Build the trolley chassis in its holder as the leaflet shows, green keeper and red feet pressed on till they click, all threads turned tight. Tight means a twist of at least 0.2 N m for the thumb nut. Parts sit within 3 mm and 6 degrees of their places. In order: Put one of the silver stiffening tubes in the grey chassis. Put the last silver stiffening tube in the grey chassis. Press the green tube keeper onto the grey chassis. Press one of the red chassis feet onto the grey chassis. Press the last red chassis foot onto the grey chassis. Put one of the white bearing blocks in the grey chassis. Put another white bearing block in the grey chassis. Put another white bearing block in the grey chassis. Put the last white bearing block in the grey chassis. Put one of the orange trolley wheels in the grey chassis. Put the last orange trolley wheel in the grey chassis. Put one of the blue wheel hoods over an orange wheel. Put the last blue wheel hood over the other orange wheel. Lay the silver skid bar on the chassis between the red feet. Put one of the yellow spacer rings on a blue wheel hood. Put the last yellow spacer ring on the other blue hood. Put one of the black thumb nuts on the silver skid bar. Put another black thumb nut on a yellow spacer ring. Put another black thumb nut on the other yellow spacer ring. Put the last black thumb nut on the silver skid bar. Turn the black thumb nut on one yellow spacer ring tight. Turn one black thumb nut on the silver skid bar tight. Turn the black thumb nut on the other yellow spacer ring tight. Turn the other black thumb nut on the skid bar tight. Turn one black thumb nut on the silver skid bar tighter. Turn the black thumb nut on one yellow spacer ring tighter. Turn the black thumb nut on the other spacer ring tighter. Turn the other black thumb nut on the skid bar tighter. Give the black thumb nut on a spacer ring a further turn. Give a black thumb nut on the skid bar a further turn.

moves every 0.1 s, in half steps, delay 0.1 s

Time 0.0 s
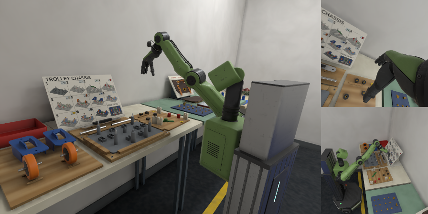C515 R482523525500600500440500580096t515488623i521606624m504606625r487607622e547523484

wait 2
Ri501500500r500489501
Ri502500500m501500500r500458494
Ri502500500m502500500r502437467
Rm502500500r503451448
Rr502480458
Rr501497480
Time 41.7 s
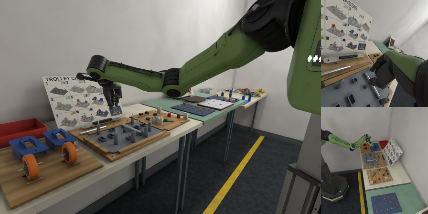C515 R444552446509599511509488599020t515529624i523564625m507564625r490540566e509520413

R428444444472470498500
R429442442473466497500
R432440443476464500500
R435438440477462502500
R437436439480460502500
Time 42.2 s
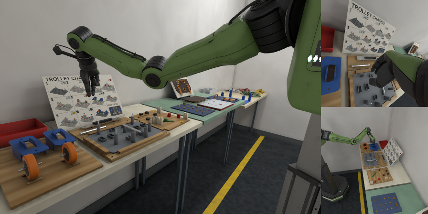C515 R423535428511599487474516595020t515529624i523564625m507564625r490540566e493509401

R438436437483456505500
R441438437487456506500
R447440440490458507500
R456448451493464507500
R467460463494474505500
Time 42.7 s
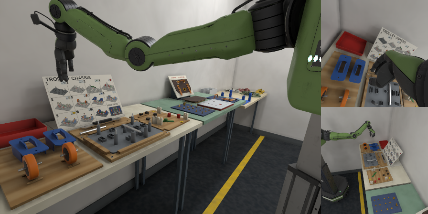C515 R409520413514597480441524577020t515529624i523564625m507564625r490540566e484494391

R480474475496484504500
R491488490
R496498498501498501500
hold
hold
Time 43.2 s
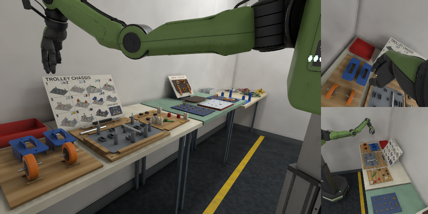C515 R405515409514597480433524570020t515529624i523564625m507564625r490540566e483491389

R500498500 B500500497
B500500485
B500500467
R503500506 B500500451
R503500509 B500500441
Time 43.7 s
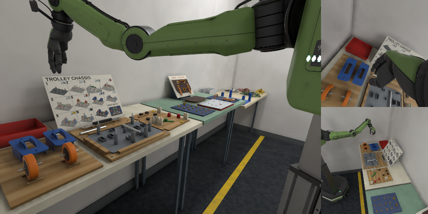C515 R411515421512597480438524575020t515529624i523564625m507564625r490540566e488491398

B500500435
R502498501 B500500434
B500500437
B500500446
R499500497 B500500458
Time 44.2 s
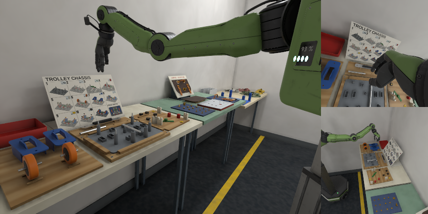C515 R439515463507597477458524587020t515529624i523564625m507564625r490540566e508490421

R497500496 B500500474
R497500494 B500500490
R495500493500500500500
R498500495
hold
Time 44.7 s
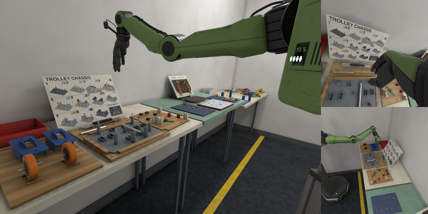C515 R448515472505597476463524590020t515529624i523564625m507564625r490540566e512490425

hold
hold
hold
hold
R500502500
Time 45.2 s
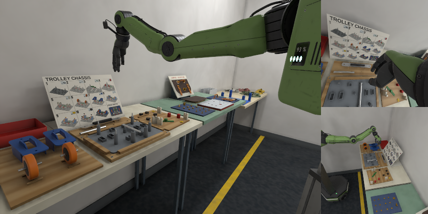C515 R448515472505597476463524590020t515529624i523564625m507564625r490540566e512490425

R500510500e500510500
R500522500e500524500
R501532498e500534500
R501540498e500542500
R501550498e500546500
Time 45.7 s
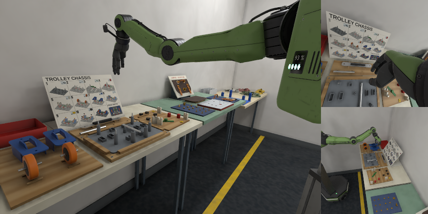C515 R448522472505597476463524590020t515529624i523564625m507564625r490540566e512497425

R500556500e500550500
R500554500e500548500
R501546498e500546500
R501544498e500544500
R501544498e500544500
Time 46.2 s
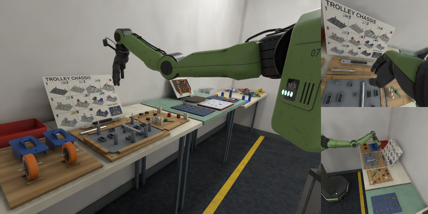C515 R448535472506597476464524590020t515529624i523564625m507564625r490540566e512511425

R501544498e500544500
R503546499e500546500
R502544501e500544500
R500542500e500542500
R501542498e500544500
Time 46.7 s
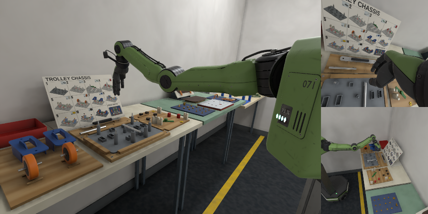C515 R448548472506597476464524590020t515529624i523564625m507564625r490540566e512523425

R501544498e500546500
R501546498e500546500
R500544500e500544500
R500544500e500544500
R503540499e500542500
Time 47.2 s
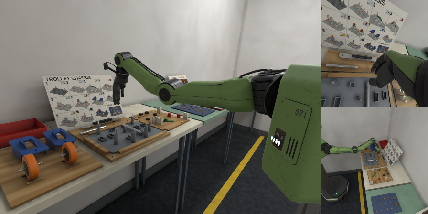C515 R447560472505597476463524590020t515529624i523564625m507564625r490540566e512536425

R503534499e500540500
R500522500e500528500
R500510500
hold
hold
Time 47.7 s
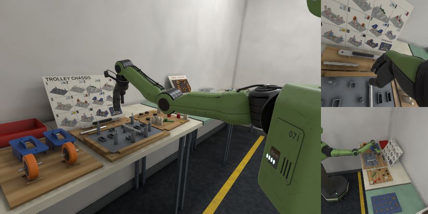C515 R448566472505597476463524590020t515529624i523564625m507564625r490540566e512542425

hold
R495502497500498500500t500499500i500501500m500501500
R474500489504486504500
R452498480510474507500
R431500472512464511500
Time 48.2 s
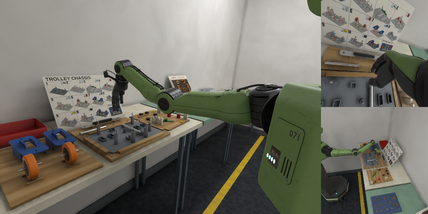C515 R444566471505598479456521588022t515528624i523565625m507565625r490540566e511541423

R420504468516460513500
R417510465521458513500
R421520465521460513500
R437538473516470508500
R460556482511482505500
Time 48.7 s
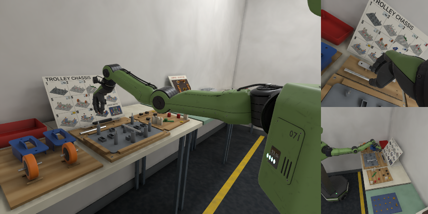C515 R423570463500600496426503568022t515528624i523565625m507565625r490540566e505538415

R479556492507494504500
R492542498
R498522499
R501506498500500500500
hold
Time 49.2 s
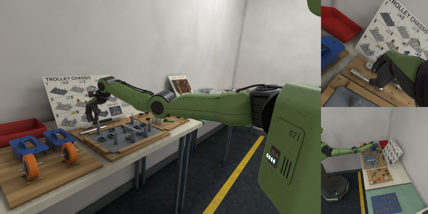C515 R420581461499600500423499564022t515528624i523565625m507565625r490540566e505543414

hold
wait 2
R499520502
R499540502500502500500
R499546502
R500542500
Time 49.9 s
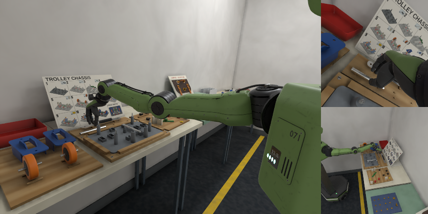C515 R419588462499600500424499565022t515528624i523565625m507565625r490540566e505544413

R500530500
R500522500
R500510500
R501506498
hold
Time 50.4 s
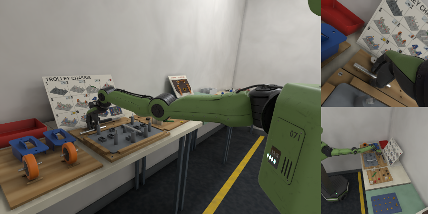C515 R420592462498600500424499565022t515528624i523565625m507565625r490540566e505545413

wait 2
Rt500505500i500495500m500495500
hold
Ri500495500m500495500
Rt500506500i500497500m500494500
R499506502i500500499m500499500
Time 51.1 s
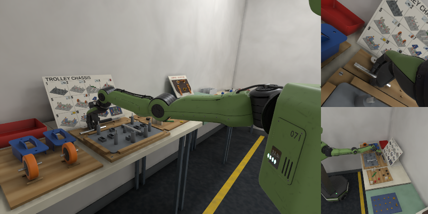C515 R420592462499600500424499565016t514530625i524561626m507561626r490540566e505545413

Rt501508499i500500499
Rt501510499
Ri500501500
Rt500508499
Rt500508499m500498499
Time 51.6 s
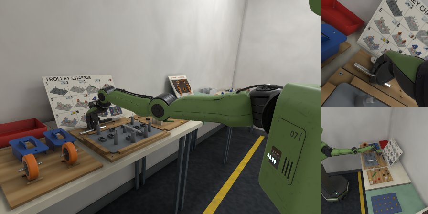C515 R420592461499600500424499565012t515534626i524562625m507561626r490540566e505545413

Rt501509497i500498500m499495498
Rt501513495i499496499m499493497r500500497
Rt502515495i499495499m499492497
Rr500500497
R499490502m500493497r500500497
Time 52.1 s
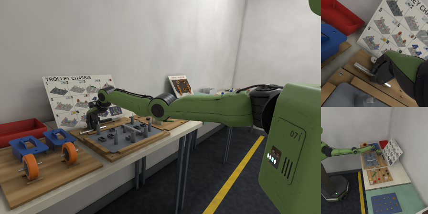C515 R420592461499600500424499565009t515536625i523561625m506560626r490540563e505545413

R499462502
R499428502t501513496r500500497
R501406503501498503500
R501402512506502510500i499495498r500501497
R502410528513508522500
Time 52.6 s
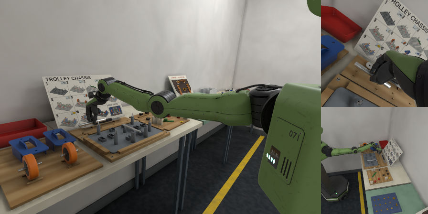C515 R419576462496600501423497564009t515537625i523561625m506561626r490540559e505541415

R507432539520512530500
R515452541527512536500r500501499
R522464536531508540500
R529468531533504541500
R535472524533498541500t500512496r500501499
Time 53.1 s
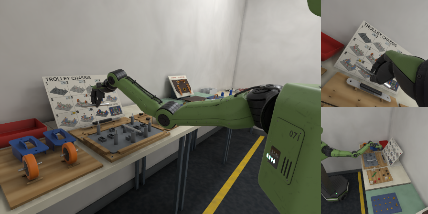C515 R422560473467591525437458565009t515537625i523561625m506561626r490542557e518562423

R540474518535492538500
R546478512537486534500
R548482506537478530500
R547492499536472522500
R544504493535464515500
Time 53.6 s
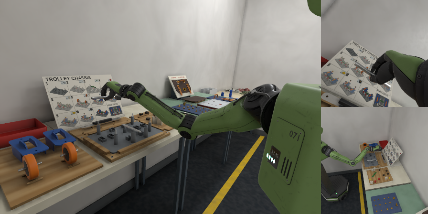C515 R433552478437563545449422537009t515537625i523561625m506561626r490543556e546572438

R539514488529458508500
R536522487526456502500
R539528486520452496500
R541530485513450491500
R543528486509452487500
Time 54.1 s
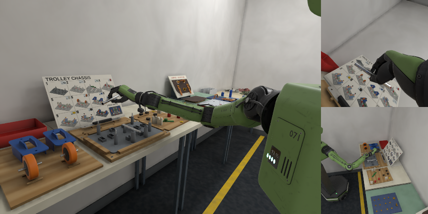C515 R444557472418551525445417491009t515537625i523561625m506560626r490543556e568557451

R543526486505456485500
R539522489503464486500
R531516491500472487500t499512496
R521510495498482490500
R509504500
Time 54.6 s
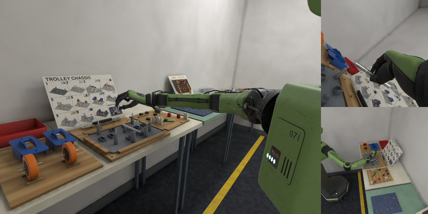C515 R453563468420560502442424472009t515537625i523561625m506561626r490543556e573545455

hold
hold
hold
hold
hold
R502500501
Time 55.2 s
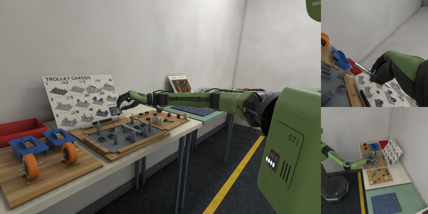C515 R453563468421561500441424472009t515537625i523561625m506561626r490543556e573545455

hold
hold
hold
hold
B500500501
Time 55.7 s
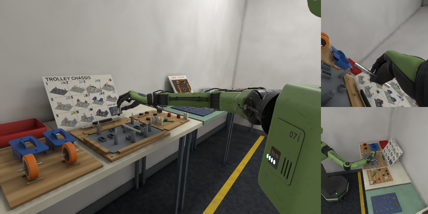C515 R453563468421561500441424472009t515537625i523561625m506561626r490543556e573544455

B500500511
B500500528
R497500496 B500500545
B500500555
R498500496 B500500557
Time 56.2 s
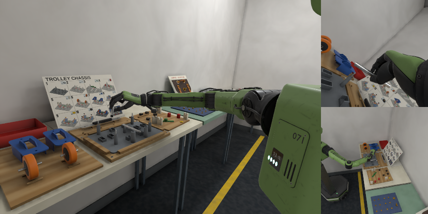C515 R440563454421561493445424466009t514537625i523561625m506561626r490543556e558544451

B500500552
B500500539
B500500521
hold
R502498504
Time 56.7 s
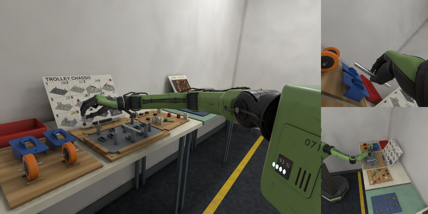C515 R423563430423561482450424458009t514537625i523561625m506561626r490543556e543544446

hold
R500500500
hold
hold
R517498511505488494500
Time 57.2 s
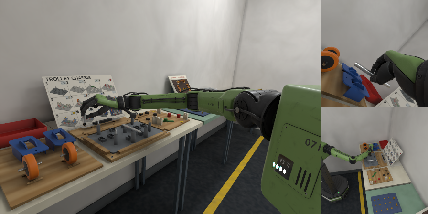C515 R424563431423561482450424459009t514537625i523561625m506561626r490543556e543544446

R535496524512478486500
R546494532515472476500
R555496534516468469500
R560498535516468466500
R558500534514472462500
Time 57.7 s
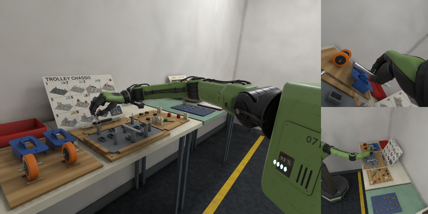C515 R438563439444579473449442437009t514537625i523561625m506561626r490543556e541526446

R559504532514476459500
R560512528514480456500
R557530525512484458500
R551550523511490462500
R534562516509498474500
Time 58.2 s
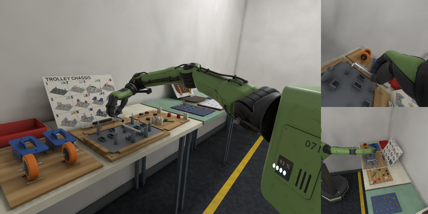C515 R453569447478595476445467423009t514537625i523561625m506561626r490543556e532516442

R518566507506504487500
R507556501504506495500
R503540500503506500500
R500520500
hold
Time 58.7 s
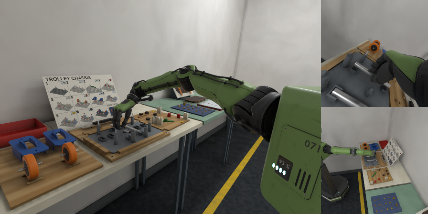C515 R457583448487597479440476424009t514537625i523561625m506561626r490543556e532520443

R500500500503500500500
hold
hold
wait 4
R501502498499502502500
R500506500
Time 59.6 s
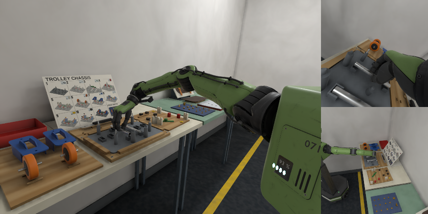C515 R457584448487597480440476424009t514537625i523561625m506561626r490543556e532520443

R500508500500502503500
R498508499502502501500
R500508497503500500500
R501506498
R501504498
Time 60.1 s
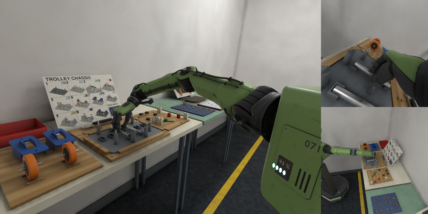C515 R457586448486597481439476424009t514537625i523561625m506561626r490543556e533521443

R500502500501502498500
R500500500
hold
hold
R501504498503500500500
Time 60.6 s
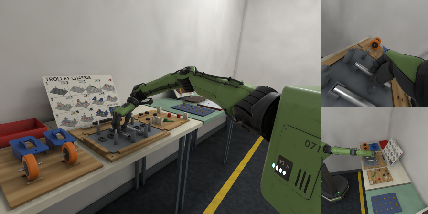C515 R457586448486597482439477424009t514537625i523561625m506561626r490543556e532520443

R501510498
hold
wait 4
Rt500505498i500497499m500496498
Rt500501500i500499500m500499500
Rt500499500i500502500m500502500
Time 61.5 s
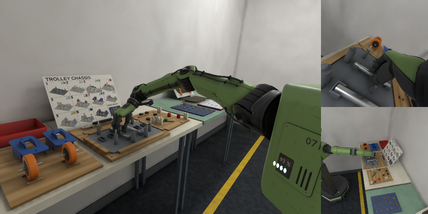C515 R457588448486598483438478424010t515536625i523561625m507561626r490543556e532520443

Rt500498500i500503500m500503500
Rt500497500i500504500m500504500
Rt500493500i500505500m500504500r500499502
Ri500502500m500501499r500499505
Rt500496499i500498500r500499505
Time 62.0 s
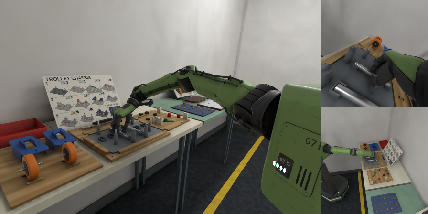C515 R457588448486598483438478424020t515531625i523567625m507566626r490542558e532520443

Rt500497499r500499506
Rm500499500r500499505
R499488502498498499500t499497500r500499504
R499464502498494499500t499496500
R499440504496492499500
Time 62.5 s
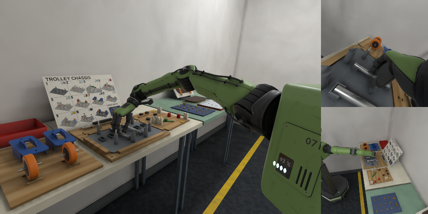C515 R457584449487598482440478423021t515528624i523564625m507564625r490540566e532518442

R502422507495492496500t500500501
R506422524498498493500
R512436547501510490500t500502500
R518460568502522488500
R525484579505530488500t500501500e497514500
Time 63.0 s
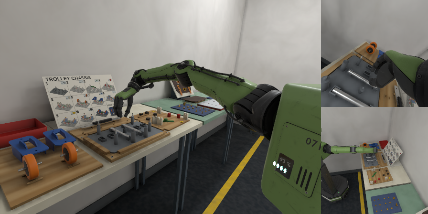C515 R459567459492598482434481427020t515529624i523564625m507564625r490540566e529515440

R526500580506532490500
R526504572508530491500
R524508558508526491500
R518506544508520494500
R511504528505512497500
